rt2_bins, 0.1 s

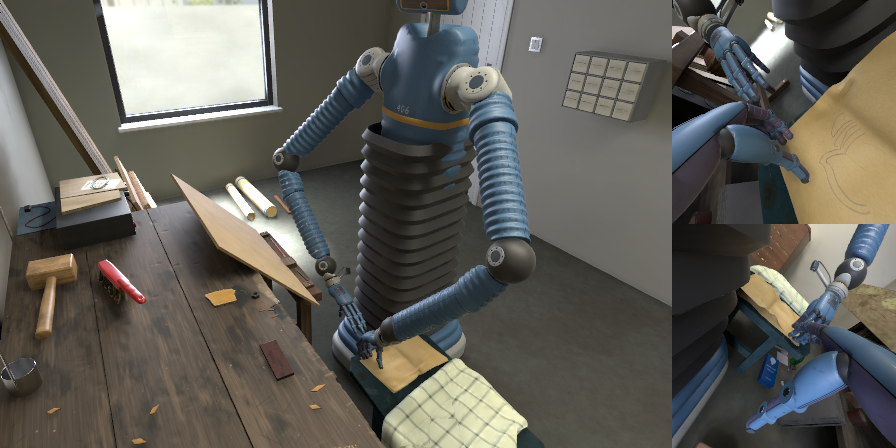R 316 10 390, -2 21 -98, 9 97 21, 116, tips 16 -20 141, 26 152 119, 4 172 118, -17 156 119. L 351 221 376, 0 4 -100, -2 100 4, 50, tips 14 -8 144, 23 -73 142, 6 -74 142, -10 -74 138. Camera 1142 1066 1569, -51 -71 -48, -81 58 1

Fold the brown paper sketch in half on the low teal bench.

0 128 128 128 128 128 128 0 128 128 128 128 128 128 128 128 128 128 128 128 128 129 128 128 128 128 166 128 126 128 128 130 128 128 130 128 128 130 128
